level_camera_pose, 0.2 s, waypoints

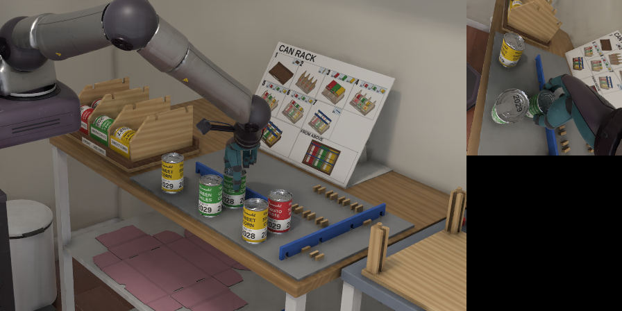R 31 770 1648, 0 100 0, -15 0 99, 48, tips 15 14 125, 24 78 125, 6 78 126, -10 40 64, -21 39 58. Base. Camera 1662, 1 39 92, 100 -4 0
R508692662500600500485500599048t500500500i500500500m500500500r500500500l500500500 B500500500

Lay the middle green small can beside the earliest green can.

R508689662500600500485500599033t501519497i499490499m500490498r500500497l501501497
